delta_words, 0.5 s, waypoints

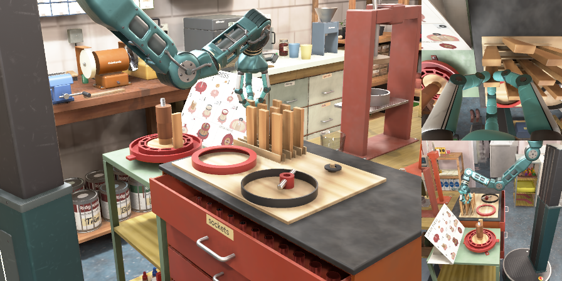R 109 342 1373, 0 100 0, 11 0 -99, 11, tips 0 -12 150, 10 6 150, -15 9 152. Base. Camera 481, -1 32 95, 100 4 0

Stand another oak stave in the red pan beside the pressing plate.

R left 25 up 47 away 20 ccw 9 close 11t500508496i489493493m518490490
